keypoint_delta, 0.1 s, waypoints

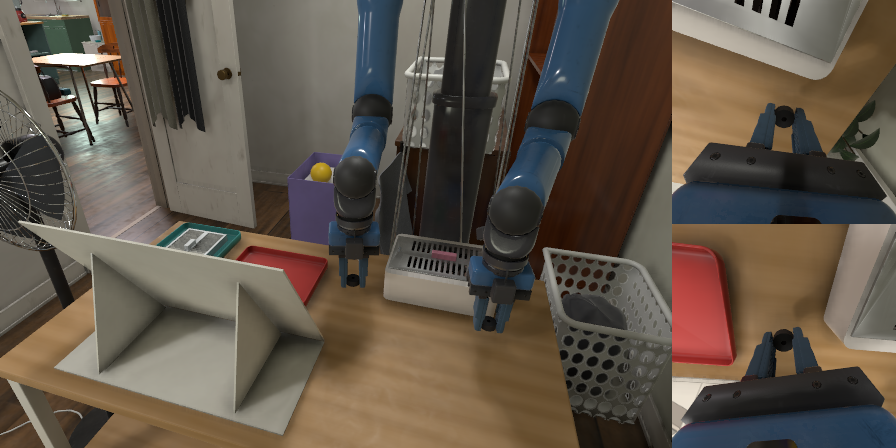R 35 513 681, 0 100 0, 100 0 -1, 27. L 271 516 559, 0 100 0, 99 0 -16, 26. Base. Camera 562, 0 49 87, 100 0 0

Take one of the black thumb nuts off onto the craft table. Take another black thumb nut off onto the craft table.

R493519491511499507489499490 L498520495489500496510500502 B500499500
